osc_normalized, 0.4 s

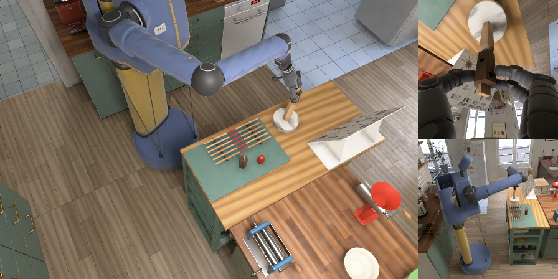R 844 203 1152, 43 24 -87, -46 89 1, 32, tips 0 -34 160, 15 21 159, -15 21 159. Base. Camera 1072 -910 2419, -29 42 -86, 80 60 3

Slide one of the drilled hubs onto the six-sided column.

[-0.004, 0.002, -0.050, -0.011, 0.003, 0.000, 0.78, 0.000, 0.000, 0.000, 0.000, 0.000, 0.000, 0.000, 0.000, 0.000, 0.000, 0.000, 0.000]
